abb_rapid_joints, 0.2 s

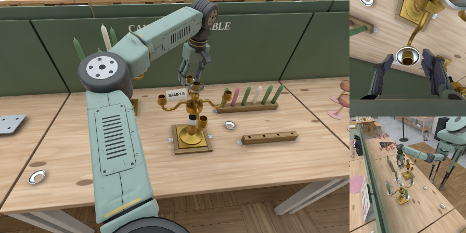R joints -5 110 86 71 82 98 107, 771 -310 995, 17 3 -99, -12 99 1, 70. Torso joints 621. Base. Camera 232 -30 1353, 67 -26 -70, -36 -93 0
MoveAbsJ [-5.3,110.0,86.1,70.7,81.7,97.8,107.2], vmax, fine, tool0;
g_MoveTo 69.6;
Set_torso [620.6];
Set_base [0.0,0.0,0.0];

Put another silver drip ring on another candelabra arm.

g_MoveTo 77.1;
Set_base [0.0,-0.2,0.0];
